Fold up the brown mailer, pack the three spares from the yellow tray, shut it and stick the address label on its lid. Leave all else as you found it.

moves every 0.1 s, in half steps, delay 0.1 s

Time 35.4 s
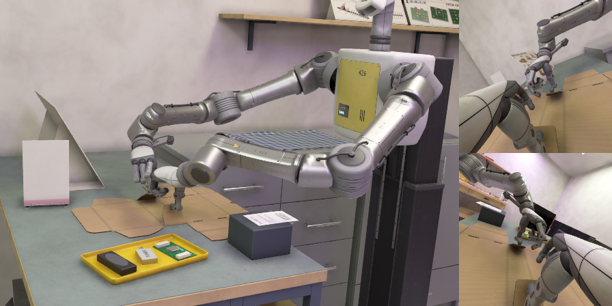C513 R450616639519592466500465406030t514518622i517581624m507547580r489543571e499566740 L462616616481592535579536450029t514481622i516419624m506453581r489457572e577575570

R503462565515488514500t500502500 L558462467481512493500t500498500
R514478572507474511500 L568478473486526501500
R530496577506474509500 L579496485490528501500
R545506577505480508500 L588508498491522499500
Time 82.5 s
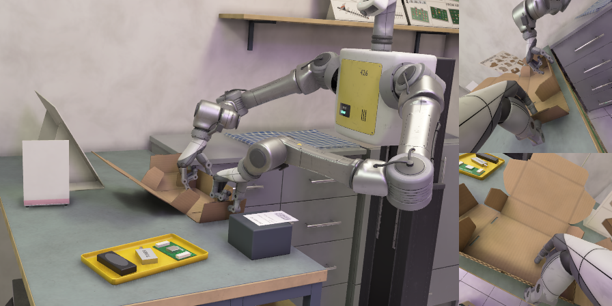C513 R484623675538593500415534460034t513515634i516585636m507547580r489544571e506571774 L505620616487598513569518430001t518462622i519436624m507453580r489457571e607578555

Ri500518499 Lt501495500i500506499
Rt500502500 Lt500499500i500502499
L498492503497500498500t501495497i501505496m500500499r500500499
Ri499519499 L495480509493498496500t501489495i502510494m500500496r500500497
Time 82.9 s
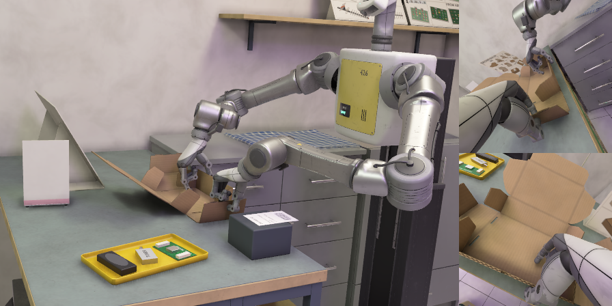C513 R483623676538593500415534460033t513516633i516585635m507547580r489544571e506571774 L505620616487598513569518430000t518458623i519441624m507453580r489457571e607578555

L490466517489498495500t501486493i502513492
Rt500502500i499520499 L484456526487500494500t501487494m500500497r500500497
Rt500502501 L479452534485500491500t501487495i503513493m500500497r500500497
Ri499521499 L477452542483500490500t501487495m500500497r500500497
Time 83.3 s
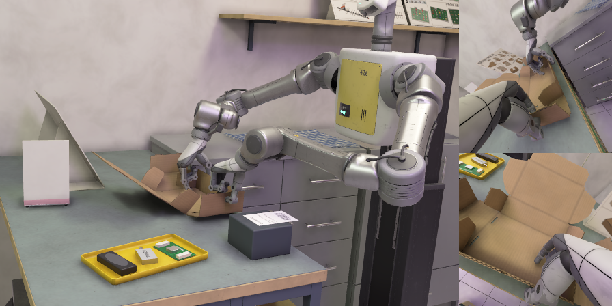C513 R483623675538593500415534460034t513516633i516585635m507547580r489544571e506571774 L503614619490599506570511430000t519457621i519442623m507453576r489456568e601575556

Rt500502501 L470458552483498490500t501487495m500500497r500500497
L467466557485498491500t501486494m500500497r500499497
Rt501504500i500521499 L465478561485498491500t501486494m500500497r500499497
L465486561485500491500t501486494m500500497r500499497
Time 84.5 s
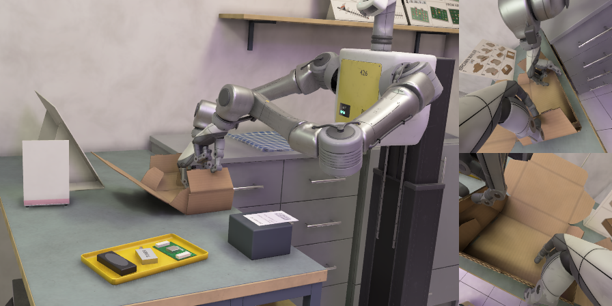C513 R484623676537593500415534460035t513515633i516586635m507547580r489544571e506571774 L492598638502599485571488431000t518460622i520440625m507453571r489456562e572564568

Ri499523498 L518468474525484517500t499506500i499493499m500500502r500501504
Ri499524498 L518476471526484518500t499509500i499490499m500499504r500501506
L517484468526484518500t498511501i499490500m500500505r500501506
Rt500503501 L516488465527484517500t499507501m500500506r500500505
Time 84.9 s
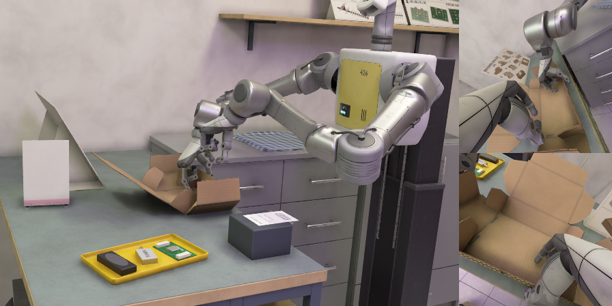C513 R484622676537593500415534460035t513516633i516586635m507547580r489544571e506571774 L495592634492600499578506437005t517465622i519434624m507453573r489457566e581568563

L515496456530486516500i499497500m500501505
L512502449533488515500m500500504r500500502
Ri499524497 L511506443534490514500r500500501
L509508442532490513500
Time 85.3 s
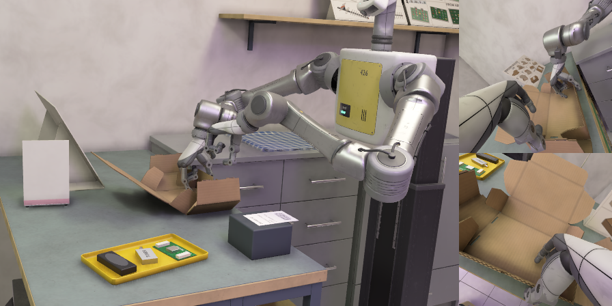C513 R484622676537593500415534460035t513515634i516586635m507547580r489544571e506571774 L498590625478595521582530450015t516472623i517427624m507453580r489457571e602577557

L506508459523492509500
Ri499523498
hold
hold
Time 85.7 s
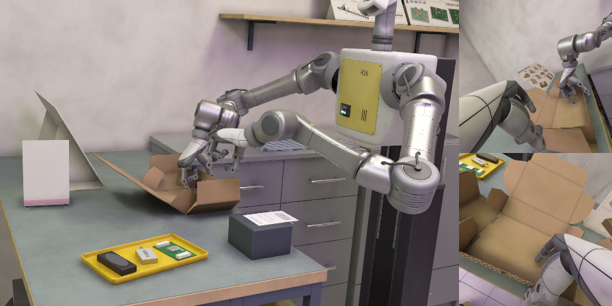C513 R484622675537593500415534460037t513515634i516589635m507547580r489544571e506571774 L499590619472590533582540458016t516472623i517427624m507453580r489457571e609580556

Rt501504499
Lt500501502i500497503m500500503r500500501
Lt498510508i499486509m499498518r500501510
Ri500521499 Lt495524512i501473512m497479543r499496534
Lt494533509i506468508m499454550r498462556
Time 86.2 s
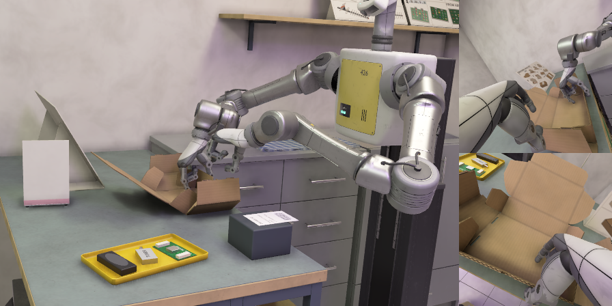C513 R484622675537593499415534460035t513516633i516588635m507547580r489544571e506571774 L499590619472590533582540459020t515474625i517422628m507453585r489457573e609580556

Lt495528502i507477502m500443536r499434549
Li506490499m502459513r500436525
Lt499507498i503496499m501477501r502469505
Ri499521497 Lm501489499r501487498
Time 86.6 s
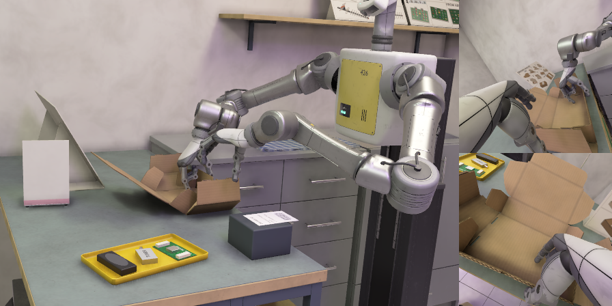C513 R483622675537593499415534460035t513516633i516587636m507547580r489544571e506571774 L499590619472590533582540458097t509508634i523390636m506399636r488400633e609580556

L499500497t500501500
L494502487508488486500
L488502474518472471500
L485502467524462461500r500499500
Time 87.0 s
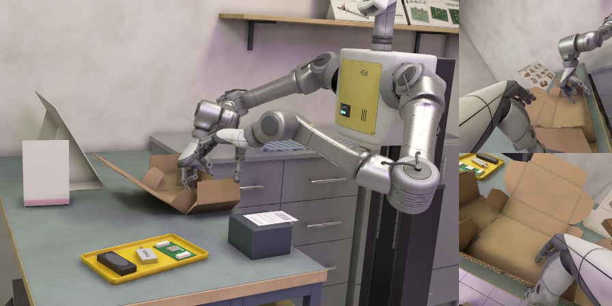C513 R484622675537593499415534460035t513516633i516588635m507547580r489544571e506571774 L499591618474591534584538462104t509510633i525388635m507388635r489388631e609580556

L483504466525460459500
L483504466525460459500
L484502465525460459500
Rt501503501i500520498 L485504463523462458500
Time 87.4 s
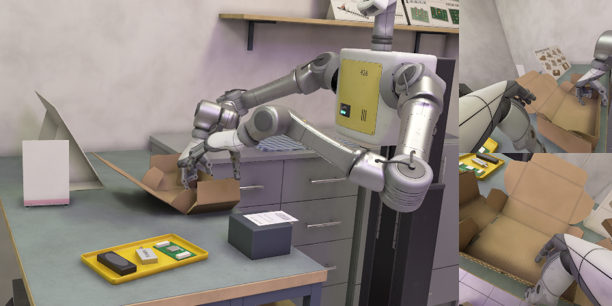C513 R484622675537593499415534460035t513516633i516588635m507547580r489544571e506571774 L496591611490589545599515493104t509510633i525388635m507388635r489387631e605579557

L485504463523462458500
L484512465525462459500
L484520465524460461500
L483538466526464473500
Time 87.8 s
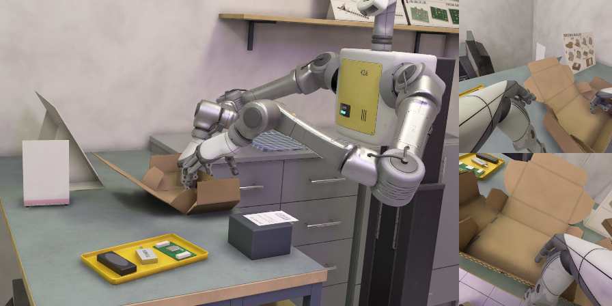C513 R484622675537593500415534460037t513515634i516588635m507547580r489544571e506571774 L493592604501580560597484520104t509510633i525388635m507388635r489387631e600576557

L483554471527466493500
Ri499519499 L480570483525474508500
L477578495520482517500
L474578515512490519500
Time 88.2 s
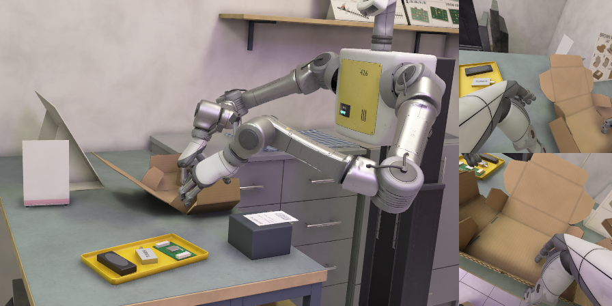C513 R484622675537593500415534460037t513515634i516588635m507547580r489544571e506571774 L489604599491565575588469537104t509510633i525388635m507388635r489387631e603587562

Ri499518499 L475572529507496519500
Rt501505499 L482548526503500514500
hold
hold
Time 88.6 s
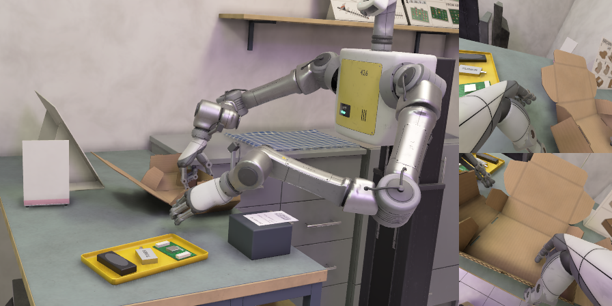C513 R483622675537593499415534460036t513515634i516588635m507547580r489544571e506571774 L484616603483560578589476538104t509510633i525388635m507388635r489387631e604594568

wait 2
Ri500518499 L499500502
hold
L499500502
hold
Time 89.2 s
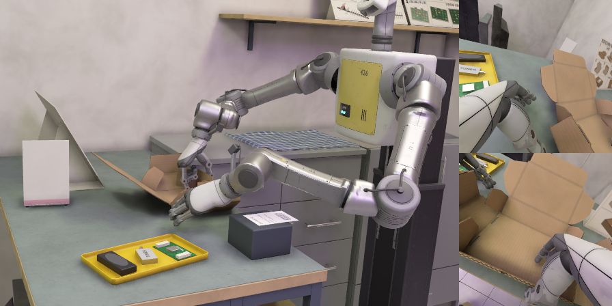C513 R483622675537593499415534460035t513516633i516588636m507547580r489544571e506571774 L484616603482560578589477538104t509510633i525388635m507388635r489387631e604594569

Rt500503500i499517499
hold
L499500502
L491502515499502506500
L482508533496504514500
L476512544494506517500
L475510545494506517500
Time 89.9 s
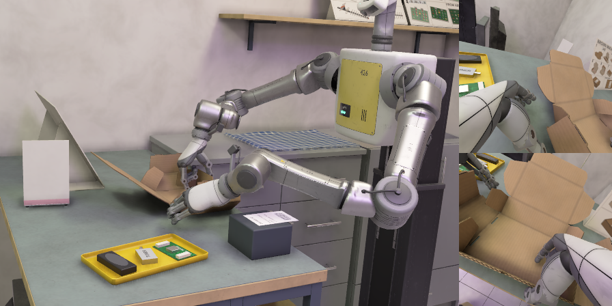C513 R483622675537593499415534460035t513516633i516588636m507547580r489544571e506571774 L482617608480560577592483537104t509510633i525388635m507388635r489387631e603597572

L475502541500504504500
Ri500517499 L474496538505504489500
L477488538506506483500
Rt500502501i500516499 L485488540505510484500
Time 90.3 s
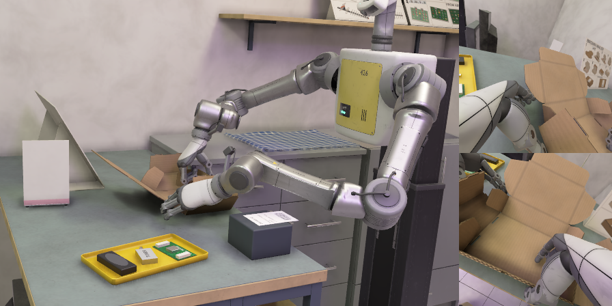C513 R483622675537593499415534460035t513516633i516589635m507547580r489544571e506570774 L476617616483560578593483533104t509510633i523388635m507388635r489387631e595597575

L504488540i502500500
Ri501513499 L521490534500506500500
L533490530500504504500i503500500
Ri501512500 L535494531499504506500t500501500
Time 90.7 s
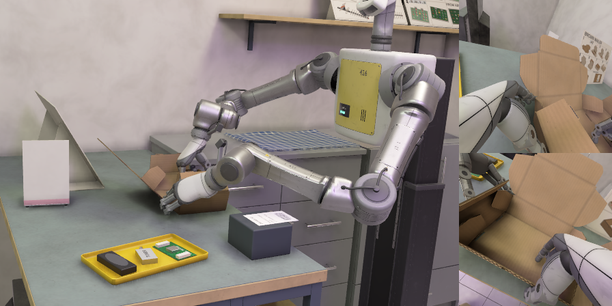C513 R483622675537593499414533461037t513516634i515591635m507547580r489544571e506570774 L477616622489560580593478529104t509510633i523386634m507388635r489387631e594596576

Rt500502500i501510500 L532494529i503502501
Rt500502499 L531496526500500500500
Ri502509500 L529496525501498498500i502503501
Ri502508500 L529496525501498498500i502505502
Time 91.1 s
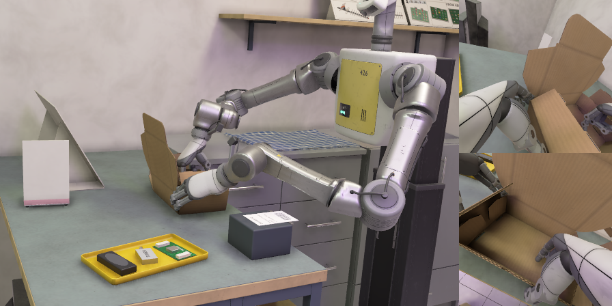C513 R483622675537593499414533461037t513516634i515591635m507547580r489544571e506570774 L484614626487560579594481529104t509510633i525384634m507388635r489387631e600600576

L519494523504498490500i502507503
Ri502509500 L506492518508496484500i503510504
L498490518508492479500i503511504m500504501
L497490520506490478500t500499500i503512504m499505501
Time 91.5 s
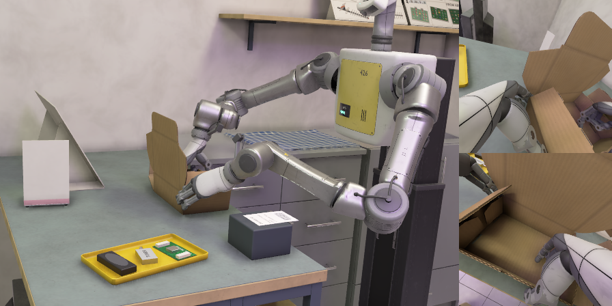C513 R483622675537593500414534461037t513514633i516588635m507547580r489544571e506570774 L487613628487559580590473534104t509512633i524382633m507384635r489387631e600601577

Rt501504500i502509500 L499492525503484480500i503512504m499506501
L498494529498478487500t500498501i503512504
Rt501505500 L502500527495484501500i503512504m499507502
Ri501509501 L504508524492496514500i502512504m499508502
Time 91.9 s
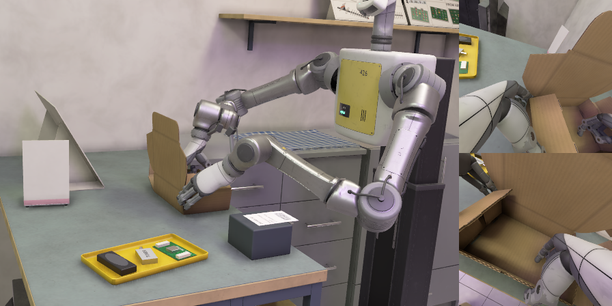C513 R483622676537593500414534461037t513514633i516588635m507547580r489544571e506570774 L486612630482559579581463546104t509511632i525385634m507384635r489387631e598602580

Rt501506500 L507514519490504520500m499508501
L506514518491508518500t500497501i503512504
L506510518495508511500
Rt501506500 Li504511503
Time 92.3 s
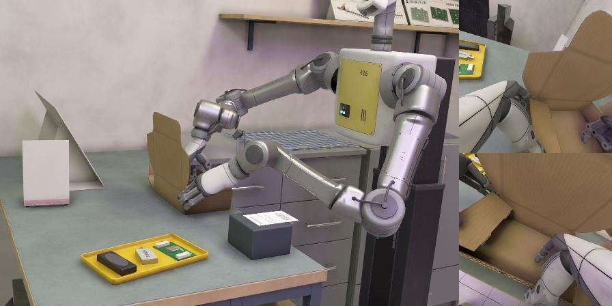C513 R483622676537593500414534461036t513515633i516587636m507547580r489544571e506570774 L487613630473561575582475551104t508512632i524387635m506388635r489387631e603606583

L501510517t501496501
Lt501496501i504512503
Rt501506500 Lt501495501
hold
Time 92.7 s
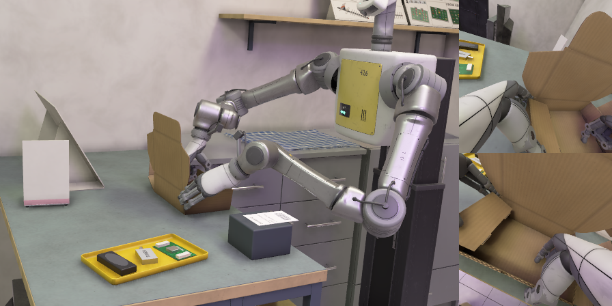C513 R483622676537593500414534461035t513515633i516587636m507547580r489544571e506570774 L487613630473560575582474550104t509512632i524387635m506388635r489387631e603607583

Ri501510500 Lt501494502i505511503
L502506515495510504500t501493502
L497504512499516497500t501492502
L493500507504522493500t501492502
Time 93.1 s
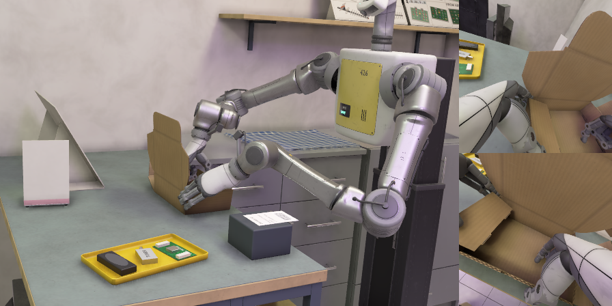C513 R483622676537593500414534461035t513516634i516587636m507547580r489544571e506570774 L487613631474560575583474550104t509511633i524387634m506387635r489387631e603606583

L491494506506524490500t501492502i505512504m500505501
L492488509506518487500i503511503
Rt501504500 L496490518502500489500i502512503
Ri501509500 L499494528498488496500t500499500i501511503m500502501
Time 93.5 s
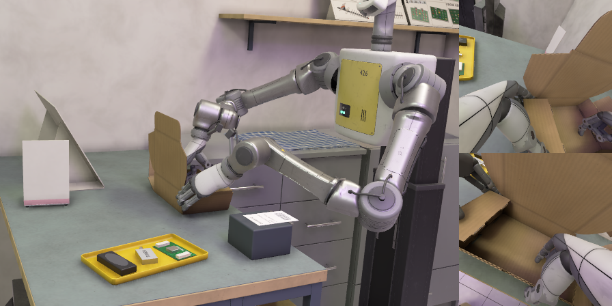C513 R483622676537593500414534461034t513517634i516587636m507547580r489544571e506570774 L485612629486558580584465540099t510504634i527388635m506389635r488386631e598600578

L504502528492492509500r501501500
Rt500503500 L506510525490500517500t500502499i501508502m501500500
Ri501509500 L506514520490506520500i500507502m501500500
L506512518494510517500m501499500
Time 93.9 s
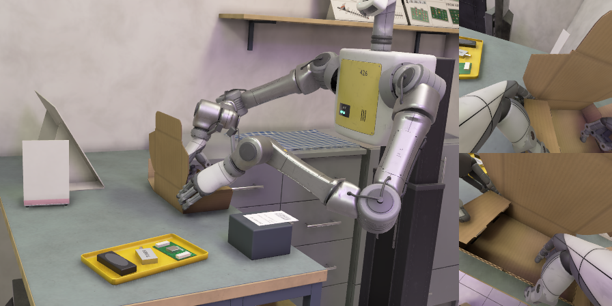C513 R483622676537593500414534461034t513517634i516587635m507547580r489544571e506570774 L485613630477561576581470549097t510504634i527390636m506390636r489387631e599604581

L504510516i501507502
Rt501503500i502509500 Lm501499500r501501501
Li503506502r501502501
Rt500502500 Lm501499500
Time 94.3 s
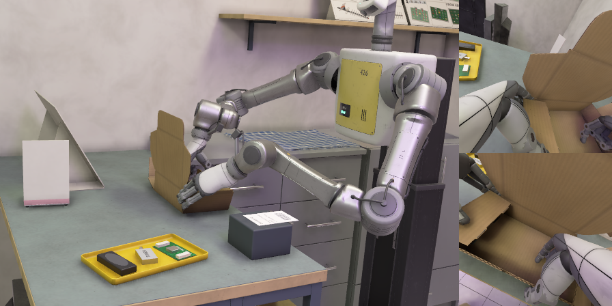C513 R483622676536593499414533461035t513516634i516587635m507547580r489544571e506570774 L485613631474560576583474549100t510505634i524389635m507388636r488386631e601605582

Lm500499500
Li504506502
Ri502509501 Li504505502r501503501
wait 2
Li504505502r501504501
hold
Ri503510501 Lr502504500
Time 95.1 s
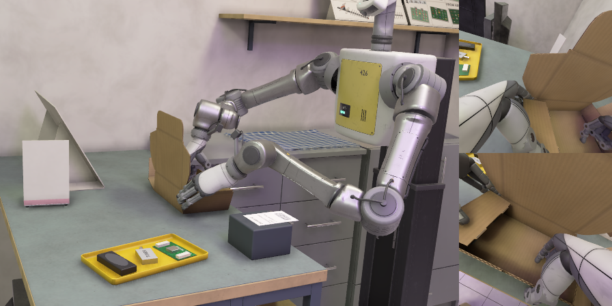C513 R483622676537593500414534461035t513515634i516587635m507547580r489544571e506570774 L485613631475560576583473549100t510505634i524389635m507387636r488386631e601605582

Li504504502
Lr502505501
hold
Li505505502
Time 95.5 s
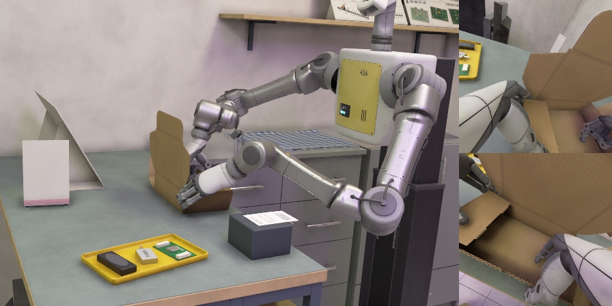C513 R483622676536593500414533461035t513516634i516587636m507547580r489544571e506570774 L485613631475560576583473548101t510505634i524388635m507387636r489386631e601605582

Lm500501500
Li505504501r502506501
hold
Lm499501499
Lr501506502
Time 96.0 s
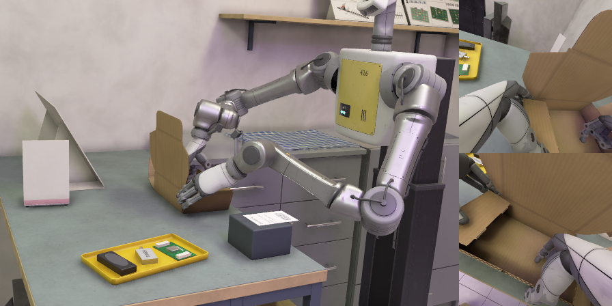C513 R483622676536593500414533461035t513515634i516587636m507547580r489544571e506570774 L485613631475560576583473548100t510504634i525388635m507387635r489386631e601605582

Li504503501
Ri502511500 Lm500501500r501507502
hold
Li503504501m501500501
hold
Li503503501
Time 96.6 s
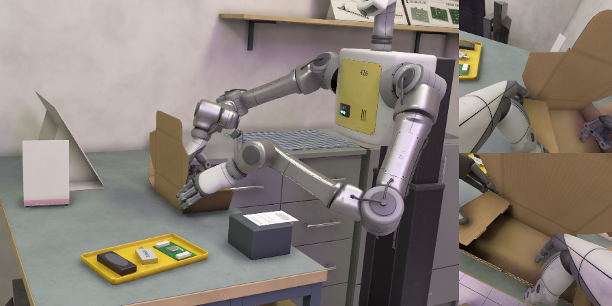C513 R483622676536593500414533461035t513515634i516587635m507547580r489544571e506570774 L485613631475560576583473548100t510504634i525388635m506387635r489386631e601605582

R507510500 Lr502508502
R509500501
R511492502 Li503504501
R508484502t500501500 Li503505501
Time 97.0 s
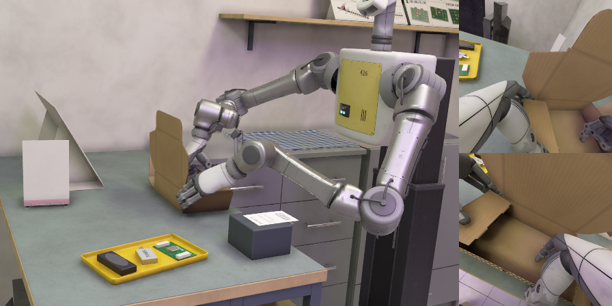C513 R483622676537593500414534461036t513517634i517590636m507547580r489544571e506570774 L485613631475560576583474548101t510505633i526388635m507387635r489386631e601605582

R505464503i501505500
R498430503i499497500 Li500504501
R491406506497496501500t500499500i498498500 Li499505501r500506501
R481404516491486506500t500498500i498495500 Li498506502r500505501
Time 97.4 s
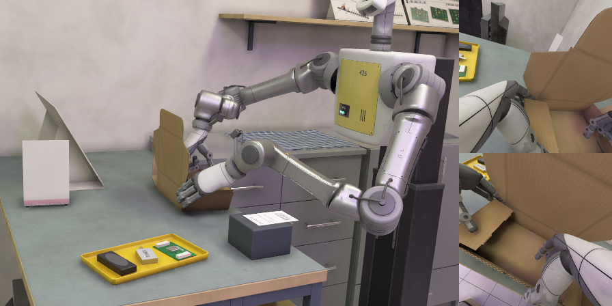C513 R484612676538592500415535461039t513516634i518595636m507547580r489544571e505567774 L485613632476560576585474547101t509507633i528391635m507387635r490390632e601605582

R475418529485474512500i499493500 Li498507502
R466434545478462521500t500497500i500489500 Li497507502r500501500
R462446554471452524500t500497500i500489500 Li497507501r500499500
R458454561468450525500i500489500 Li496507501
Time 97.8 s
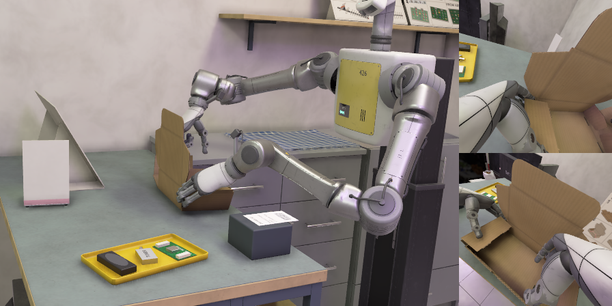C513 R477597683528596495423519440037t512513634i516586636m507547580r489544571e505557784 L485613632476560576585475546101t509507633i527391636m507387635r489392632e601604581

R457462563467448527500i500489500 Lr500498500
R458476561467448527500i500498499 Li496508502r500497500
R458490557465450526500t501509500i501494499m500500499r500500499 Li497510502r501497499
R458508554463450522500t500502500i499497500m500501500r500499500 Li497510502r501497499
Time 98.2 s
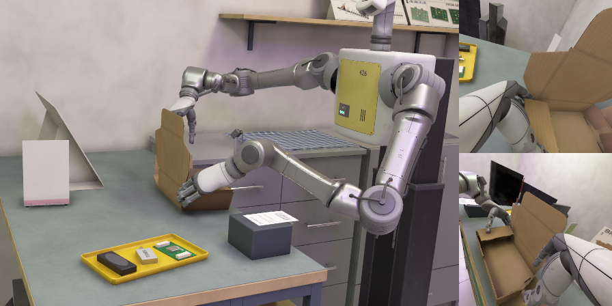C513 R468590695513597481450490414034t512511634i517576635m507547580r489544571e514552802 L485613632476560576585475546101t509507633i525391636m507387635r488389632e601604581

R457524551461450521500t501504500i500497500 Li497511502
R456536548461452518500t500504500i499497500r500500501
R458544545459452517500t501508500
R461548544459450517500t502510500
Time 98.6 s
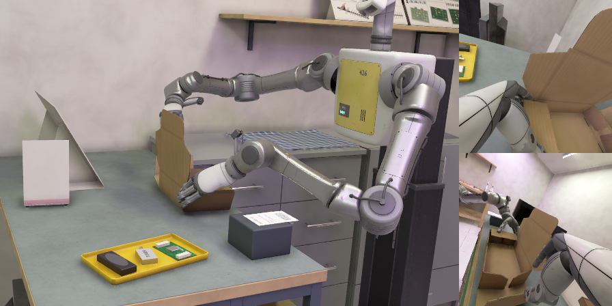C513 R458595704509591459485460409026t513518634i516572635m507548580r489543572e520557807 L485613633476560576585475546102t509509632i523394636m507387635r489387631e601604582

R462548543461448518500t502511500m500499500
R462548543463450518500t500506499i501493499m500499499r500500499 Li499509502
R467542534467456515500t500499500i500500501m500499500 Li500509502
R485526517481472507500t500500501i500501500 Li500508502
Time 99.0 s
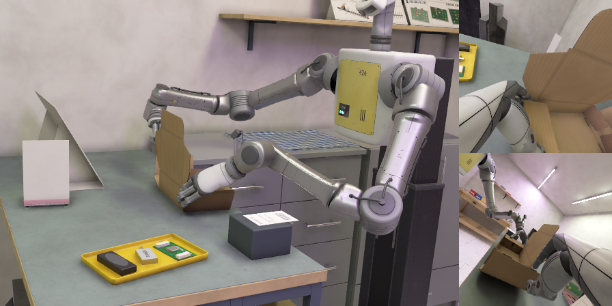C513 R449604713515577439522437426013t515528634i517568635m507547580r489544571e516572792 L485613633476560576585475546103t509510632i523394636m507387635r489387631e601604581

Rt500501500i500500499
Rt501511498i501490497m500501498r500500498
Rt501502500i500501501m500501500r500500501 Li500507501
Rt500503500i500501501r500500501
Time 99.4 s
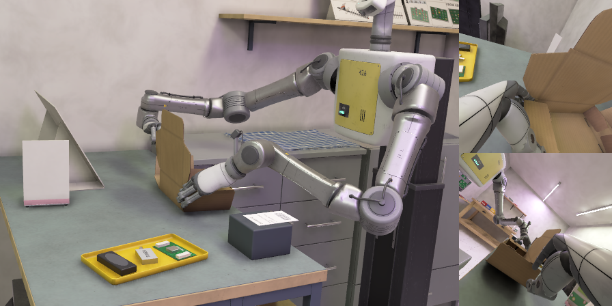C513 R448606714518575436529434431007t516533633i517564634m507547579r489543570e511573783 L485613633476560576585475546103t509510632i524394637m507387635r489387631e601605582

Rt499497501i499507501 Li500507501
hold
R504498498
hold
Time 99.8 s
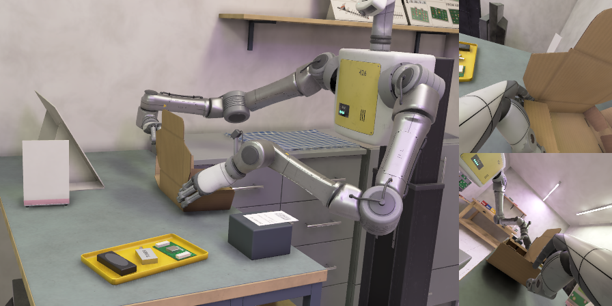C513 R448606714519575436529434431012t515530634i516571635m507548580r489543571e511572783 L485613633476560576585475546103t509510632i525394636m507387635r489387631e601605582

hold
Li499507502
hold
hold
hold
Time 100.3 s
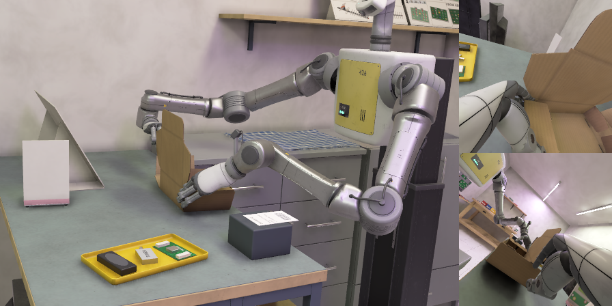C513 R448606714519575436529434431013t515530634i516571635m507548580r489543571e511573783 L485613633476560576585475546103t509510632i525394637m507387635r489387631e601605582

R523524497505490496500 Li499506501
R539550493508480491500 Li499505501
R546554482508478491500 Li499504500
R543540468506484494500 Li499503500
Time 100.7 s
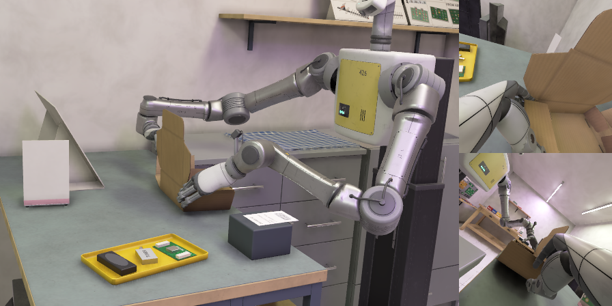C513 R455614713529576441533435432013t515530634i516571635m507548580r489543571e510575778 L485613633476560576585475546103t509510632i524394637m507387635r489387631e601605582

R541528452504490498500
R537512443503498499500 Li499504501
R530492451501504503500i500502501 Li499504501
R522474464501510505500 Li500505501
